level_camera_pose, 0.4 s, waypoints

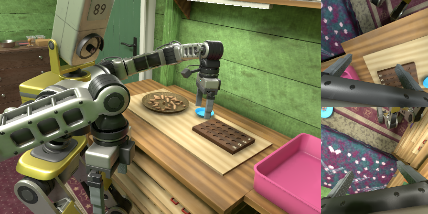R -79 382 398, 0 100 0, 23 0 97, 110. L 175 386 804, -2 100 -8, -10 7 99, 110. Base. Camera 636, 3 43 90, 100 -6 0
R480596350500600500523500597110 L544597451498600492490507599110 B500500500

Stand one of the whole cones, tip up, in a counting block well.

L553600474498599483440513579110
